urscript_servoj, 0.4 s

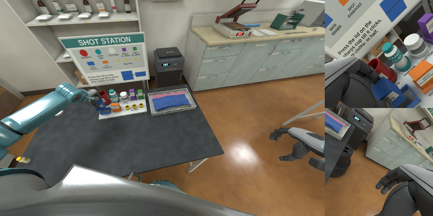R joints 12 111 -35 139 39 -37 75, 357 -377 203, 0 0 -100, 100 -1 0, 62, tips 15 8 124, 21 86 125, 4 85 125. L joints 8 63 -11 100 35 -59 47, 468 498 104, 2 2 -100, -91 -42 -3, 30, tips 15 -24 124, 21 -69 125, 4 -69 125. Torso joints 359. Base. Camera 125 17 610, 61 14 -78, 22 -98 0
servoj([0.2076, 1.9356, -0.6047, 2.4279, 0.6869, -0.6417, 1.3127]) # right
rq_move(90) # right
set_thumb([0.015, 0.008, 0.124]) # right
set_index([0.021, 0.086, 0.125]) # right
set_middle([0.004, 0.085, 0.125]) # right
servoj([0.1370, 1.1038, -0.1873, 1.7492, 0.6127, -1.0329, 0.8121]) # left
rq_move(176) # left
set_thumb([0.015, -0.024, 0.124]) # left
set_index([0.021, -0.069, 0.125]) # left
set_middle([0.004, -0.069, 0.125]) # left
set_torso([0.359])
set_base([0.000, 0.000, 0.0000])

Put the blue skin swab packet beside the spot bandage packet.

servoj([0.2084, 1.9361, -0.6061, 2.4276, 0.6863, -0.6403, 1.3132]) # right
rq_move(88) # right
set_index([0.021, 0.085, 0.125]) # right
set_middle([0.004, 0.085, 0.126]) # right
servoj([0.1677, 1.0473, -0.2283, 1.7145, 0.5655, -1.0078, 0.7934]) # left
rq_move(216) # left
set_thumb([0.015, -0.033, 0.123]) # left
set_index([0.021, -0.064, 0.124]) # left
set_middle([0.004, -0.066, 0.124]) # left
set_base([0.000, 0.000, 0.0001])
